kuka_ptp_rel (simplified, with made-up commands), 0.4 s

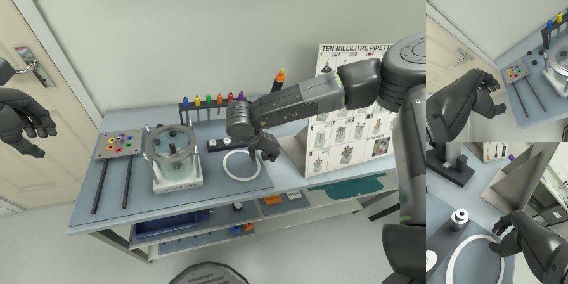R joints 119 34 -130 111 -94 94 -19, 440 -262 839, 0 -1 -100, 1 -100 1, 21, tips 15 29 125, 24 65 125, 6 65 125, -10 41 66, -21 39 60. L joints 108 64 -67 128 80 -99 66, 414 248 1057, 0 0 -100, -100 -9 0, 39, tips 15 -20 125, 21 -74 126, 4 -74 125, -12 -75 122, -27 -77 109. Torso joints 217. Base. Head -13 41. Camera 132 -18 1302, 65 -16 -74, -22 -98 3

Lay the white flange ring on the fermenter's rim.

R: PTP_REL {A1 0.21, A2 -0.19, A3 -0.49, A4 0.04, A5 0.04, A6 -0.46, A7 0.15}
R: GRIP(20.9)
L: PTP_REL {A1 0.27, A2 -0.08, A3 0.16, A4 -0.11, A5 0.22, A6 -0.21, A7 -0.05}
L: GRIP(39.7)
SET_torso({t1 -1.5})
